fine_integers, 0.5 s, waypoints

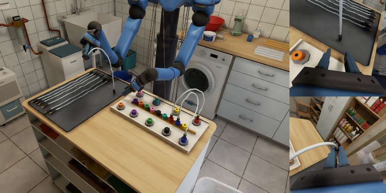R 638 -357 332, 93 14 -33, 34 -67 67, 12. L 509 -186 53, -7 -70 -71, -99 10 0, 44. Base. Camera 1554 90 820, -79 -12 -60, -18 98 5
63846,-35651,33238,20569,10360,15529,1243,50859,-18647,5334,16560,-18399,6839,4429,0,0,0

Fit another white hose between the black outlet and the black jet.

63835,-35647,33245,20577,10359,15529,47,50203,-23462,4191,16560,-17624,5565,3429,0,-1,0
